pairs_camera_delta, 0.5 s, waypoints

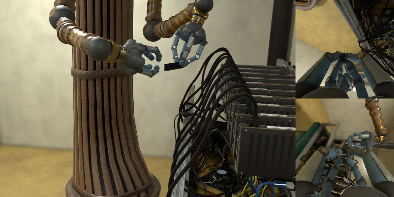R 21 -140 1439, 65 9 75, 66 -56 -50, 29, tips 0 -25 179, 24 0 178, 0 24 179, -24 0 179. L 143 -154 1571, -36 92 -13, 93 37 6, 5, tips 0 12 178, 12 0 178, 1 -12 178, -12 1 178. Camera 1392, 2 -97 -25

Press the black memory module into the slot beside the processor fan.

R: position x=+52 y=+5 z=+56 rotation rx=-0.1 ry=-1.1 rz=+0.0 grip=+1 thumb thumb_x=+0 thumb_y=+0 thumb_z=+0 index index_x=+0 index_y=+0 index_z=+0 middle middle_x=+0 middle_y=+0 middle_z=+1 ring ring_x=+0 ring_y=+0 ring_z=+0 | L: position x=+0 y=+0 z=+0 grip=-5 thumb thumb_x=+1 thumb_y=-14 thumb_z=-8 index index_x=-22 index_y=+7 index_z=-14 middle middle_x=-1 middle_y=+21 middle_z=-13 ring ring_x=+18 ring_y=-6 ring_z=-12
